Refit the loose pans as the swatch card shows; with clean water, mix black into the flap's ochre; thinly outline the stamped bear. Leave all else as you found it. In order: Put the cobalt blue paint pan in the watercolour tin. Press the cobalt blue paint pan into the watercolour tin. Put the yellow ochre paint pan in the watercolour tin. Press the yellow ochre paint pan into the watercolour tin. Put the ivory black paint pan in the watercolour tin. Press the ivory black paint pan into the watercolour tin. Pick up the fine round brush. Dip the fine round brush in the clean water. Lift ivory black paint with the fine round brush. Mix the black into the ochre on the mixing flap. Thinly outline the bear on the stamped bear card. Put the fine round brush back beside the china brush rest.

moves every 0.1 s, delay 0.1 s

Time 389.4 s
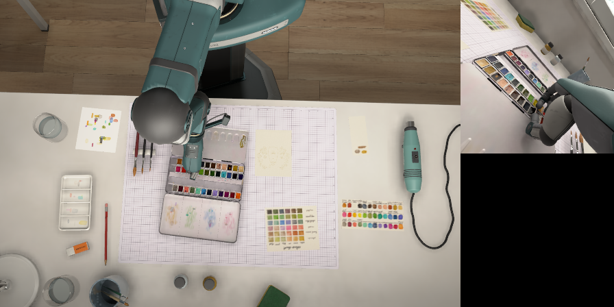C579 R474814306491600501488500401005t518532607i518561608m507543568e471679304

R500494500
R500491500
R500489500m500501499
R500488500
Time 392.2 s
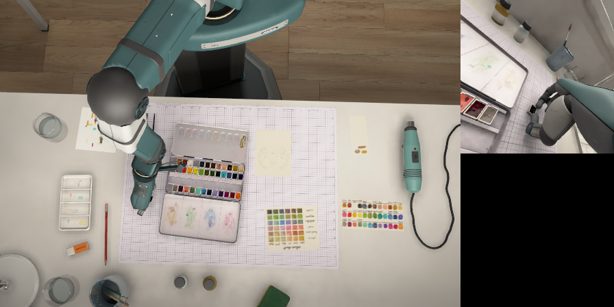C579 R440816281492600503464500407006t518532607i518560608m507544565e453675311

R499502501
hold
hold
Rt500501499i500498499
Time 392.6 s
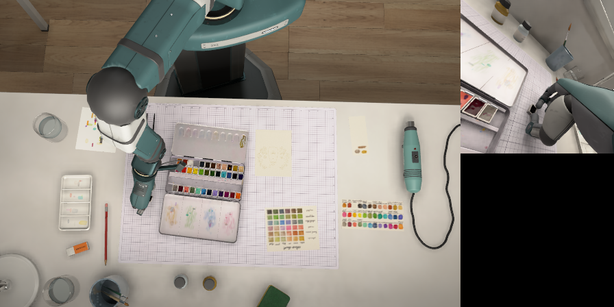C579 R440816281492600503464500407006t518532607i518561608m507544565e452676311

Rt500500501i500499500
Rt500498500i500502500
Rt500495500i500504500
Rt499492500i499509500m500500502
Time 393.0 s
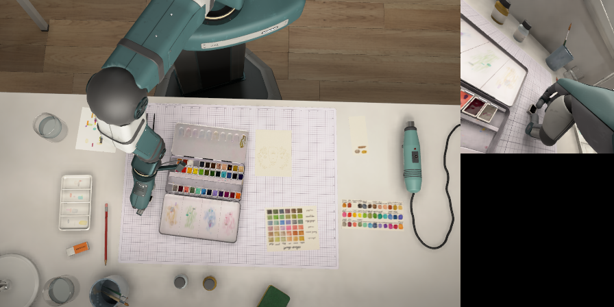C579 R440817281492600503464500407007t518530607i518561608m507544565e452676311

Rt499495500i499507500m500499506
Rt499498500i499504500m500499507
Rm500500506
Rt500501500m500500504
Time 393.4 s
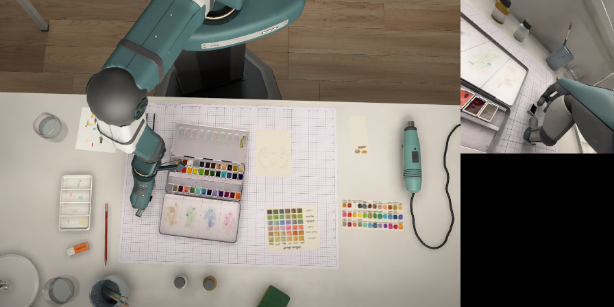C579 R440817281492600503464500407016t517525607i517569608m507543571e452676311

hold
hold
R503499499500501499500
R506499498500501498500
R505499498
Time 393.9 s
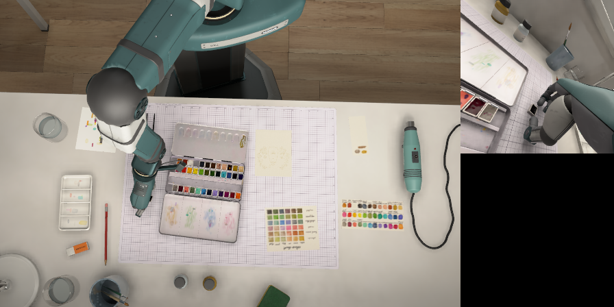C579 R440817281492600503464500407016t517525607i517569608m507543574e453676311

hold
R501500500
hold
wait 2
Rt500505500i500495500
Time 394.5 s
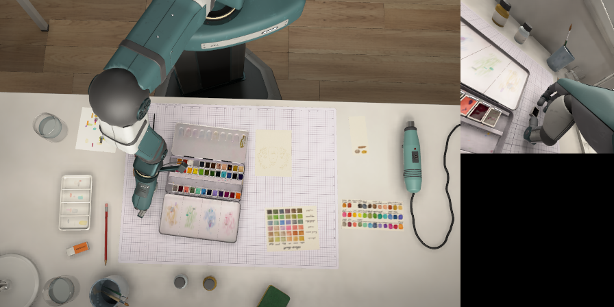C579 R441817281494600503464500407016t517525607i517569608m507543574e453676311

hold
Ri501495500
Ri501495500
Ri501495500
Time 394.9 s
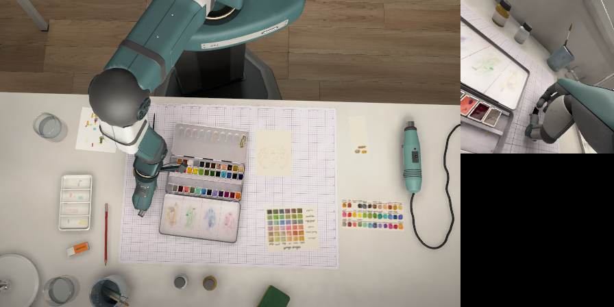C579 R441817281494600503464500407009t517530607i518564608m507543574e453676311

Rt500502500i500495500
Rt500503500i500495500
Rt501500499i500499499
Rt501502498i501497498m500500498
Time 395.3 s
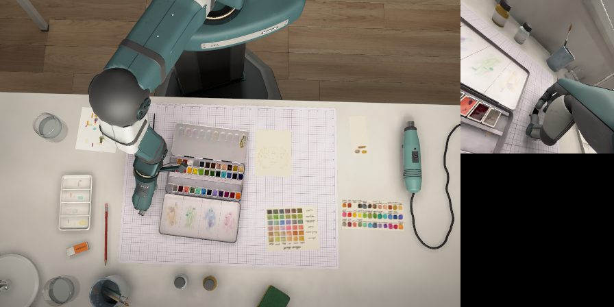C579 R441816281494600503464500407006t517531607i518560609m507543574e453676311

Rt501503498m500500497
Rt500504498i501496498m500500497
Rm500500497
Rm500500497
Rm500500497
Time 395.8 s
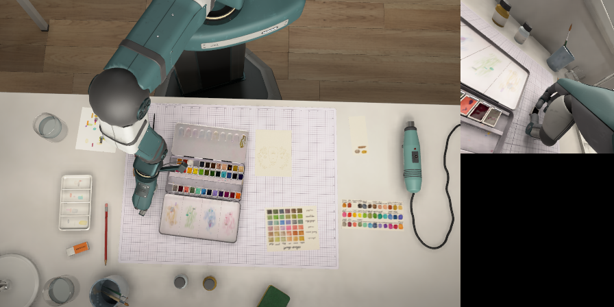C579 R441817281494600503464500407006t518531607i518561608m507543570e453676311

hold
R500496500m500500497
R500488500
R502481502
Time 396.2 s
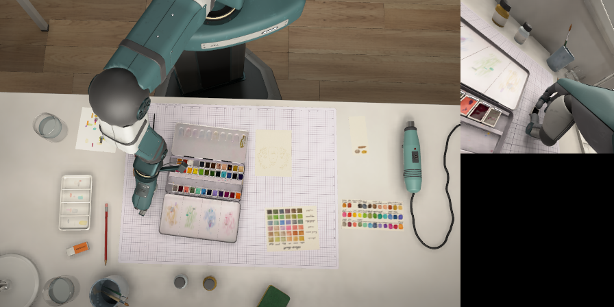C579 R441816281494600503464500407006t518531607i518561608m507543567e454675311

R505478504m500501499
R515482511500498500500
R527489519500496500500
R536496526500495500500
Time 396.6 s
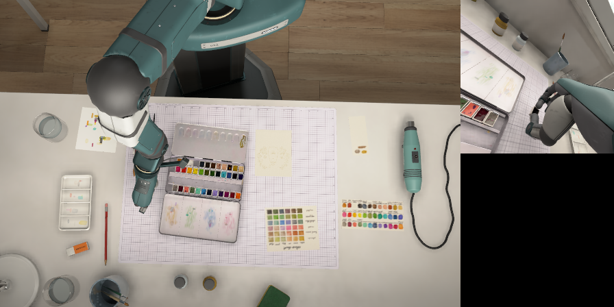C579 R444808283494600502465500406006t518531607i518561608m507544565e456667313

R540499529500494499500
R543500531500493499500
R543500531500491499500
R539501527500492500500
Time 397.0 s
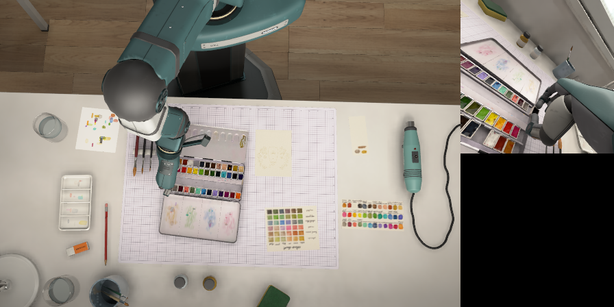C579 R461806296494600502474500404006t518531607i518561608m507544565e463666310

R531504522500493499500
R520509514501495499500
R510515506
R504513501
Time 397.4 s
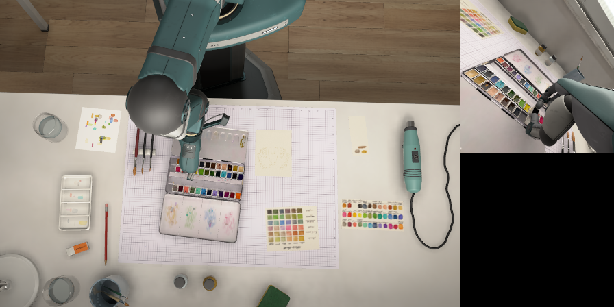C579 R474808305494600501484500401006t518531607i518561608m507544565e471672306

R502507500
hold
R500500500
hold
